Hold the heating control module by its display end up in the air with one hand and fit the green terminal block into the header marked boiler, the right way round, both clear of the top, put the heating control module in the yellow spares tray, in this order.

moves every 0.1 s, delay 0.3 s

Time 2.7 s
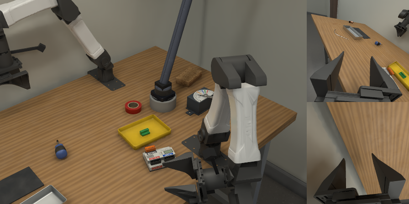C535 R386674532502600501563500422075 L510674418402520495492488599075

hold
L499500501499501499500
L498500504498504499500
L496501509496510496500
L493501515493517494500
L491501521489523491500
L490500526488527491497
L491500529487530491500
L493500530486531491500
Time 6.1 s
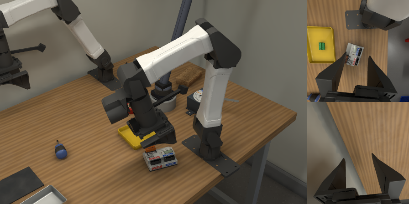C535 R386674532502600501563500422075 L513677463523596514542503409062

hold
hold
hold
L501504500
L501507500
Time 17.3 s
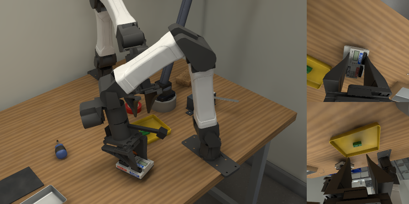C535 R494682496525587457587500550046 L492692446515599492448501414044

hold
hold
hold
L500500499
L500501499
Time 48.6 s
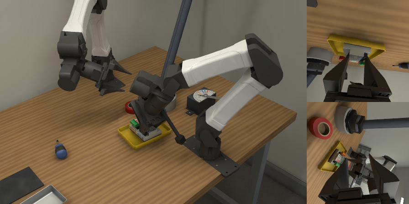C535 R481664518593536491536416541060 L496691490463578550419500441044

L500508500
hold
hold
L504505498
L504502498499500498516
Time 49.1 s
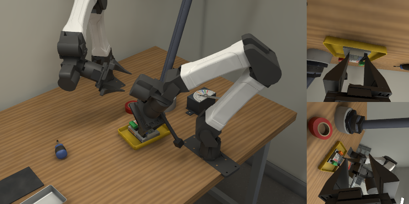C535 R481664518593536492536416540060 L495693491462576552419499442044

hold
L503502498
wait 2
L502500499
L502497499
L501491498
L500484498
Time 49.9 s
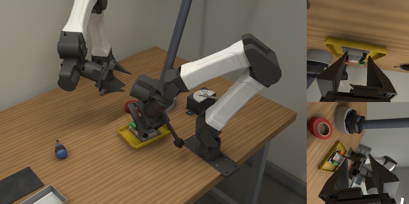C535 R481664518593536492536416540060 L495693491462577552419500442060

L500476498
L500471496
L502465494
L504462492
L505462492
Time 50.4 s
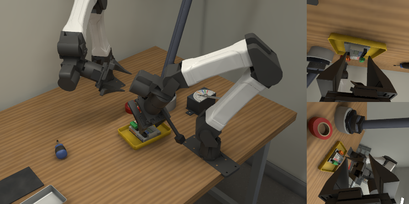C535 R481664518593536492536416540060 L496688490463577552419500442060

L506466493
L505475495
L503484498
L502492499
hold
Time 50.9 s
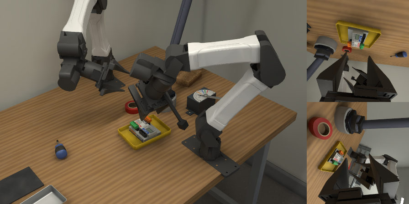C535 R481664518593536492536416540060 L497672487463578551419500442060

L500497500
L499497500500500501500
L499498500
hold
hold
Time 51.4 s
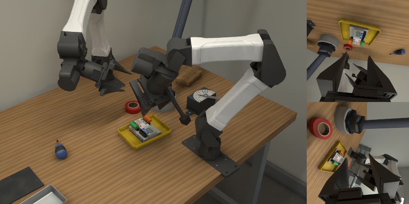C535 R481664518593536492536416540060 L498669486463578551419500442060

hold
hold
hold
hold
hold
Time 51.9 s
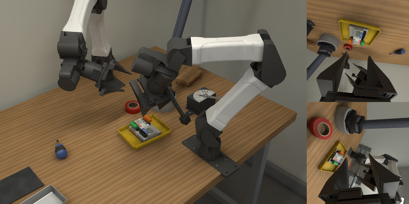C535 R481664518593536492536416540060 L498668486463578551419500442060

hold
hold
hold
hold
hold
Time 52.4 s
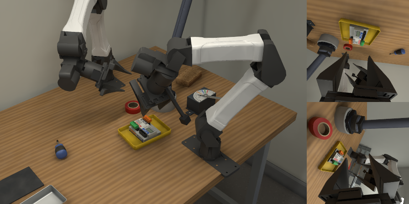C535 R481664518593536492536416540060 L498668486463578551419500442060

done
